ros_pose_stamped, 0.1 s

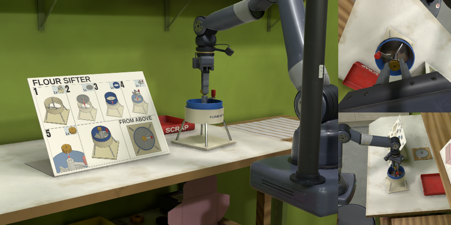R 512 97 196, 0 0 -100, -90 44 -1, 28. Base. Camera -968 1071 408, 86 -48 -16, -49 -87 1
pose: {position: {x: 0.5123, y: 0.0973, z: 0.1965}, orientation: {x: -0.528, y: 0.849, z: -0.003, w: 0.000}}
gripper: {position: 0.0282}
base: {forward: 0.0000, left: 0.0000, turn_left: 0.000}

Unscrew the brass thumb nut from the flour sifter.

pose: {position: {x: 0.5124, y: 0.0973, z: 0.1969}, orientation: {x: -0.710, y: 0.704, z: -0.005, w: -0.004}}
gripper: {position: 0.0000}
